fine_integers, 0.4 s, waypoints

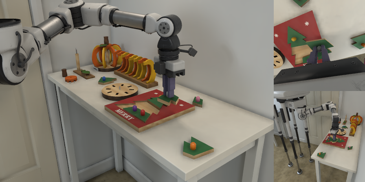R 724 -31 98, 1 0 -100, 10 -100 0, 14. Base. Camera 285 -759 450, 37 85 -38, 91 -42 -4
72391,-3113,9847,31356,1530,92,1434,0,0,0

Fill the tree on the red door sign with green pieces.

68940,3283,6730,31293,1992,-62,38,-9,1,0
